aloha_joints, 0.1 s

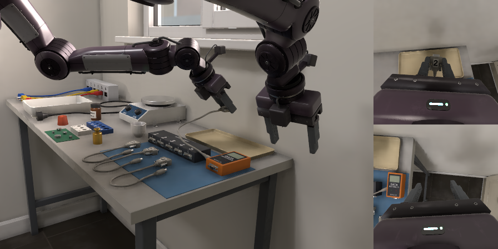R joints 65 39 -72 69 -54 -17 -98, 672 -214 117, 43 20 -88, 41 -91 0, 74. L joints 31 9 -36 75 4 -63 -144, 698 96 125, 68 6 -73, 7 -100 -1, 30. Torso joints 761. Base. Camera 212 -708 317, 39 88 -26, 92 -40 3
[0.547, 0.160, -0.625, 1.317, 0.074, -1.092, -2.517, 0.27, 1.128, 0.689, -1.259, 1.202, -0.942, -0.291, -1.715, 0.68, 0.761, 0.000, 0.000, 0.000]

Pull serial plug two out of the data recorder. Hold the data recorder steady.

[0.562, 0.109, -0.616, 1.128, 0.081, -0.952, -2.533, 0.00, 1.128, 0.689, -1.259, 1.201, -0.942, -0.290, -1.716, 0.68, 0.761, 0.000, 0.000, 0.000]
